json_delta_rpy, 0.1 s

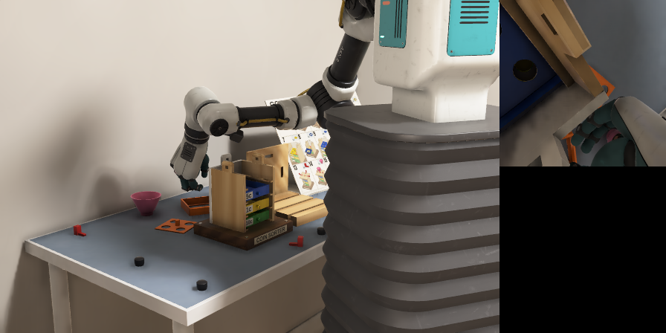R 289 -513 110, -37 -69 -62, 64 29 -71, 17, tips 15 30 125, 24 63 126, 6 62 126, -10 40 66, -21 39 59. Base. Camera 644 938 516, -31 -92 -24, -95 32 -1

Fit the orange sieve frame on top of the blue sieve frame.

{"arm": {"position": {"x": -3.3, "y": -3.7, "z": -5.8}, "rotation": {"roll": 2.0, "pitch": 2.2, "yaw": 2.5}}}
